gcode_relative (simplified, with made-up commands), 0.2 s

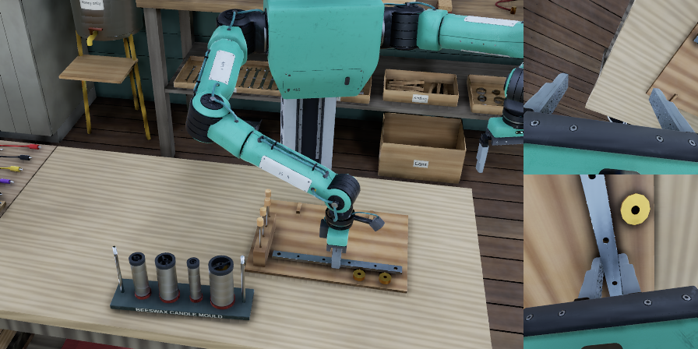R 655 -35 807, 0 0 -100, 96 -26 0, 22. L 623 357 1047, 0 0 -100, 0 -100 0, 110. Camera 1808 -307 1923, -81 6 -59, 8 100 -1

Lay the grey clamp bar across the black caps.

T1 G91 G1 X-0.3 Y0.5 Z22.7 A0.0 B0.0 C0.0 S0.0
